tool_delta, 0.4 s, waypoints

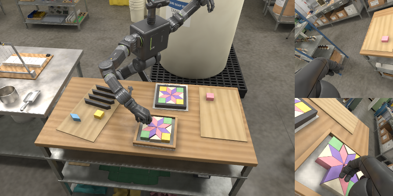R -35 1013 874, -2 100 -1, 98 2 -17, 37, tips 15 20 125, 23 72 125, 6 73 126, -10 40 66, -21 39 60. L 399 649 1633, 0 100 0, -67 0 74, 96, tips 15 12 123, 21 -106 124, 4 -106 125, -13 -107 122, -28 -104 102. Base. Camera 1100, -1 69 73, 100 1 0

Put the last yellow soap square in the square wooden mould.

R530354493499501512522t500489500i500512500m500512500l500500499 L501502500500500500500 B500500500
